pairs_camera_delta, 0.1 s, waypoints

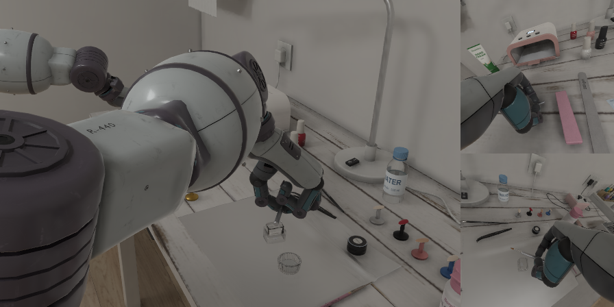R 88 102 807, -14 80 58, 95 28 -16, 0, tips 24 46 133, 28 66 136, 9 56 79. L -201 -23 1226, 15 94 30, -67 32 -66, 0, tips 24 -46 133, 27 -68 136, 8 -56 79. Camera 524, 1 -90 -44

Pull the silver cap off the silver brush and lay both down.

R: position x=+25 y=+13 z=-13 rotation rx=-0.7 ry=+9.4 rz=+2.4 thumb thumb_x=+2 thumb_y=+9 thumb_z=-4 index index_x=+2 index_y=-8 index_z=-6 middle middle_x=+0 middle_y=+0 middle_z=+0 | L: position x=-1 y=+8 z=+3 rotation rx=+0.5 ry=+0.0 rz=-0.3 thumb thumb_x=+1 thumb_y=-10 thumb_z=-4 index index_x=+2 index_y=+10 index_z=-5 middle middle_x=+0 middle_y=+1 middle_z=+1
